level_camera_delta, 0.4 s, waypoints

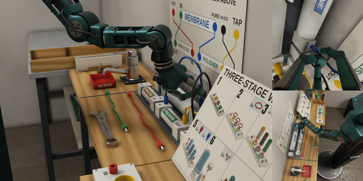R 191 426 1097, 75 64 15, 63 -77 10, 18, tips 0 18 127, 14 8 153, -14 8 152. Base. Camera 538, -1 34 94, 100 3 0

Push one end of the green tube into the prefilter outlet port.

R493495499501500500499t500499503i500500499m500500500 B500500500
